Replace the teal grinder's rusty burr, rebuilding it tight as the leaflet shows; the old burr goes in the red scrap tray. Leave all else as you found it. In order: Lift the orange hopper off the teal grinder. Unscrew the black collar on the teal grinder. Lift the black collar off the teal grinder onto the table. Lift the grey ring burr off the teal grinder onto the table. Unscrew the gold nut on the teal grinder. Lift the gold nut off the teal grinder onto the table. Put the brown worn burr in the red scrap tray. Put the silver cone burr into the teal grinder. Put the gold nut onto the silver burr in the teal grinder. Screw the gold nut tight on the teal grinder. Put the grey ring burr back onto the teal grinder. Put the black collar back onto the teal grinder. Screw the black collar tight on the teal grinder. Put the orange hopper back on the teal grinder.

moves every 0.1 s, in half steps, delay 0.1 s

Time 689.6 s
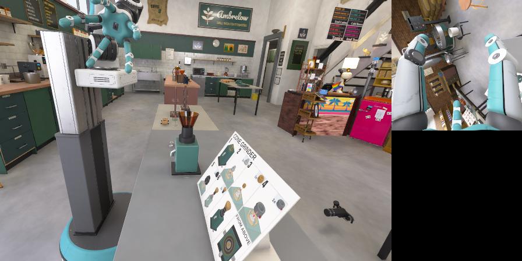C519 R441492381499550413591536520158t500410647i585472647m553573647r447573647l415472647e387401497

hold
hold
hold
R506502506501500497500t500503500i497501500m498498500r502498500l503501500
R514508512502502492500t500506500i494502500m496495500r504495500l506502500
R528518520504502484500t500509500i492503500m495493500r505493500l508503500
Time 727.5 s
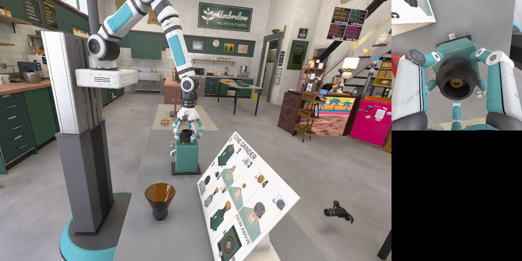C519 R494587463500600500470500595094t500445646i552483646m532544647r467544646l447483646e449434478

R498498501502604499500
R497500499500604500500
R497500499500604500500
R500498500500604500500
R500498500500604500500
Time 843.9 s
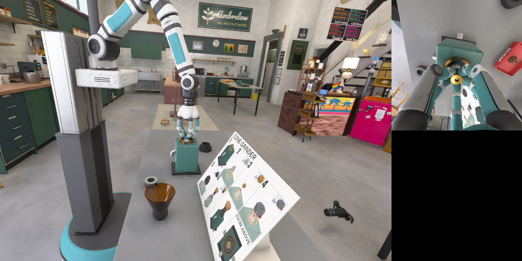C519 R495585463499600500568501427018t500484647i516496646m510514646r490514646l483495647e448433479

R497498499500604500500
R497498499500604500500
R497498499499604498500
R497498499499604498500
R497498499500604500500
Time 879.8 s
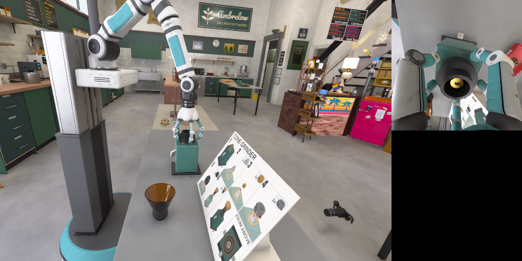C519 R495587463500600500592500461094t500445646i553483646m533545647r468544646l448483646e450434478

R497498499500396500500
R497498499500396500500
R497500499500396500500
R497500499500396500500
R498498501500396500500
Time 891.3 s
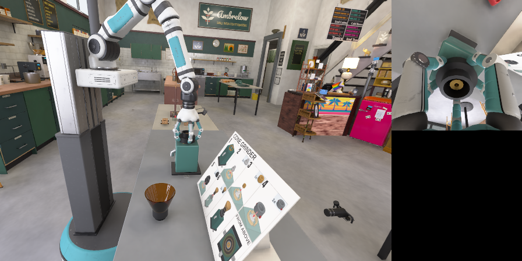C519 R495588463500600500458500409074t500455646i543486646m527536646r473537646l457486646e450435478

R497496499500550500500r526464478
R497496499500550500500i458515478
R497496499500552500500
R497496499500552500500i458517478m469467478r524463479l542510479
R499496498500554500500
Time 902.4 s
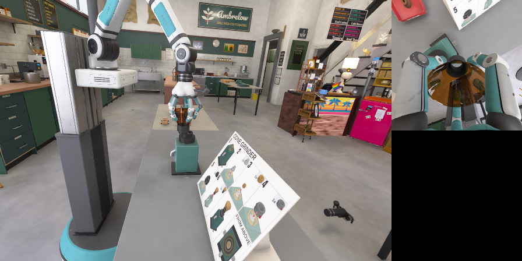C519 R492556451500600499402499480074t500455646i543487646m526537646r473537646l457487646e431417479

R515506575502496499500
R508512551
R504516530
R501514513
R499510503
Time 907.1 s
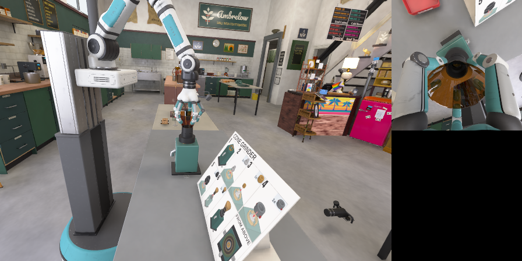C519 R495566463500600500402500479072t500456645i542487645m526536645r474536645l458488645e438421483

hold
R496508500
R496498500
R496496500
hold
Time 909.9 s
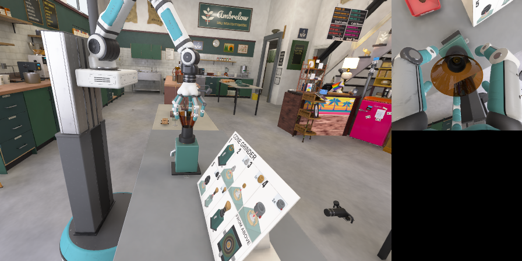C519 R494556463500600499402500480120t500432647i564479647m540555647r460555647l436480647e430415485

R486450504496500489500
R476456507493500481500
R468460510492500472500
R464464510490500468500
R464466510489500467500
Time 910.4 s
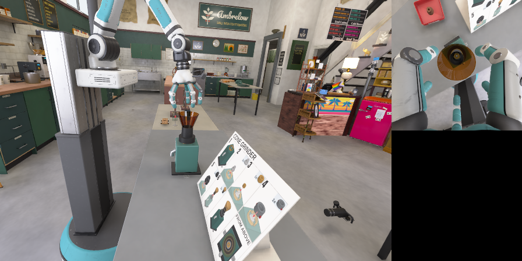C519 R490544465518598494404517479120t500432647i564479647m540555647r460555647l436480647e411406492

R467470511490500468500
R472474508492500475500
R480482505494500483500
R488490503497500490500
R496496500500500496500
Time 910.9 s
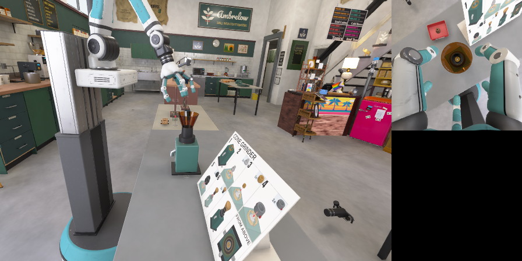C519 R483537467541590486410537477120t500432647i564479647m540555647r460555647l436480647e396402497

R499498498499500498500
hold
hold
hold
hold
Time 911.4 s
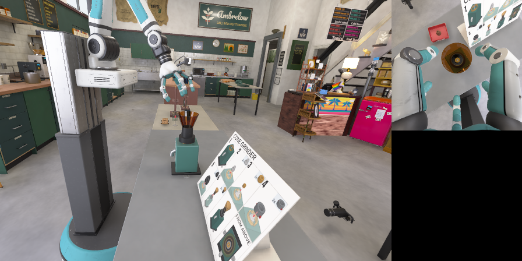C519 R483537467542590485410538477120t500432647i564479647m540555647r460555647l436480647e395402497

hold
hold
hold
hold
hold
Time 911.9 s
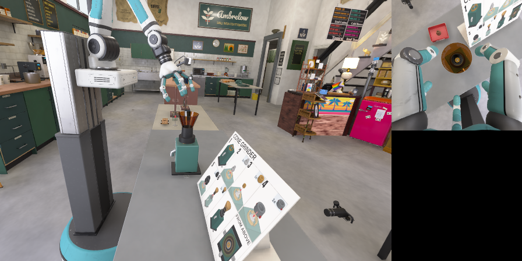C519 R483537467542590485410538477120t500432647i564479647m540555647r460555647l436480647e395402497

hold
hold
hold
hold
hold
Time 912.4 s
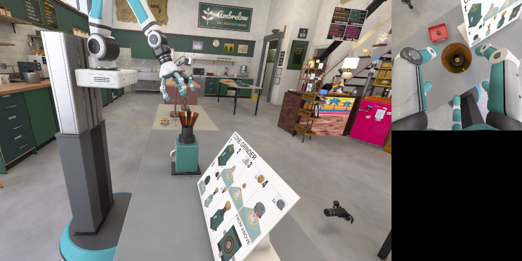C519 R483537467542590485410538477120t500432647i564479647m540555647r460555647l436480647e395402497

done
